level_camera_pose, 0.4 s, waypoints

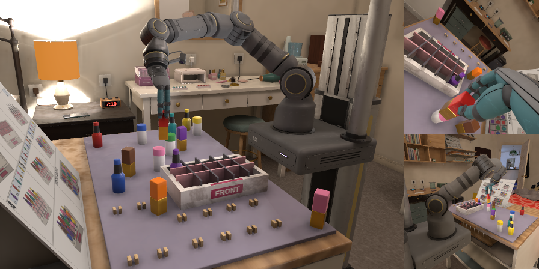R -95 208 807, -1 100 0, 19 0 -98, 21, tips 13 26 105, 19 60 108, 2 60 108. Base. Camera 377, 1 32 95, 100 -2 0
R476552452499600500519500402021t500500500i500500500m500500500 B500500500

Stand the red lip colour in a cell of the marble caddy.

R495547432500600500542500409006t500507499i500497500m500496499
